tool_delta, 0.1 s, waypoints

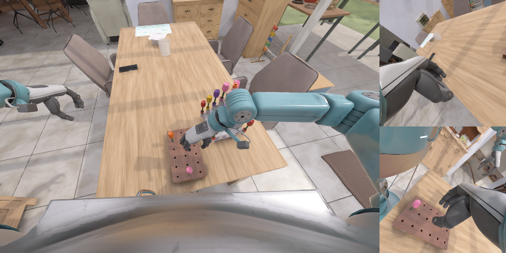R 24 437 191, 0 100 0, -100 0 -9, 38, tips 15 20 124, 21 73 125, 4 73 125. L -414 353 292, 0 100 0, -7 0 -100, 41, tips 15 -19 124, 21 -75 126, 4 -75 125. Base. Head -2 57. Camera 671, 0 84 54, 100 0 0

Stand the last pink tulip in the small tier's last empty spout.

R549531551500500463499t500499500i501500500m500501500 L500499499500500500499t500500500i500499500m500499500 B500500500 E497500
